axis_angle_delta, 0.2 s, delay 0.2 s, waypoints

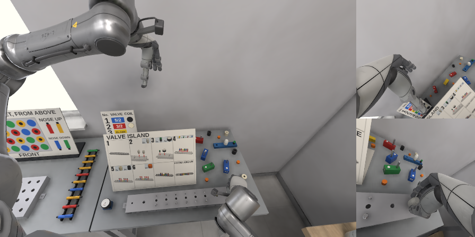R 432 -170 63, 1 0 -100, 96 -29 0, 21, tips 15 31 134, 26 68 135, 7 68 136, -11 47 60. L 570 185 539, 0 0 -100, -100 0 0, 104, tips 9 10 133, 25 -112 135, 6 -113 135, -11 -113 131. Base. Head 11 43. Camera 136 16 768, 72 13 -69, 18 -98 0

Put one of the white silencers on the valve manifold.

right position: 0.0 -0.1 -0.2; rotation: 0.00 0.00 1.00 18.9; gripper: 2.5; thumb: 0.0 -0.3 0.0; index: 0.0 0.4 0.0; middle: 0.0 0.5 0.0; ring: 0.0 0.0 0.2
left position: -0.1 0.0 0.0; rotation: 0.76 -0.62 -0.21 0.1
